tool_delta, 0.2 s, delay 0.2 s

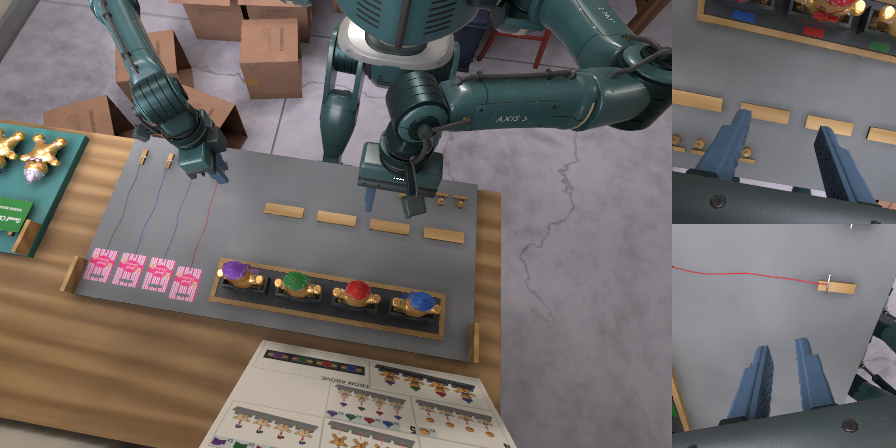R -226 642 353, 15 99 -4, -16 7 99, 20. L 91 546 236, -2 99 -17, -98 2 19, 54. Base. Camera 746, 0 94 35, 100 -1 0

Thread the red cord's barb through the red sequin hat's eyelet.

R507546516499494531500 L500500500500500500500
